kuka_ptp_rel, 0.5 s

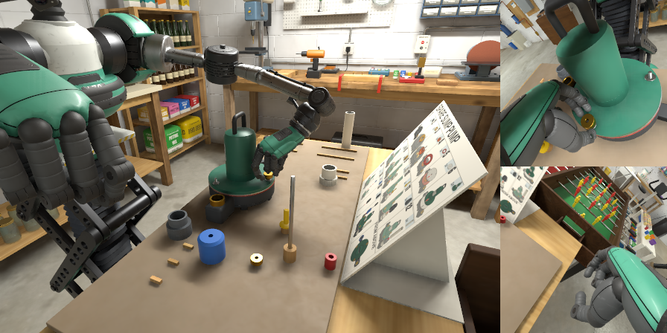R joints 86 73 -62 100 78 -75 22, 535 -360 1124, 0 1 -100, 100 7 0, 14, tips 18 26 107, 17 68 108, 7 43 74, -10 41 66, -22 39 60. L joints 86 17 -98 37 129 -102 -110, 514 138 914, -17 5 -98, 67 73 -8, 28, tips 15 -24 125, 24 -68 126, 6 -67 125, -10 -40 62, -21 -40 56. Torso joints 290. Base. Camera 753 -484 1254, -38 82 -43, 91 41 -3

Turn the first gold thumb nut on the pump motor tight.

R: PTP_REL {A1 -0.10, A2 0.10, A3 -0.03, A4 -0.02, A5 0.06, A6 0.15, A7 -0.08}
R: GRIP(14.3)
L: PTP_REL {A1 -0.47, A2 21.46, A3 1.89, A4 29.81, A5 3.15, A6 29.74, A7 33.50}
L: GRIP(26.2)
L: SET_index({index_x -0.9, index_y 1.5, index_z 0.0})
L: SET_ring({ring_x 0.2, ring_y 1.3, ring_z 2.4})
L: SET_little({little_x -0.5, little_y 0.9, little_z 1.8})
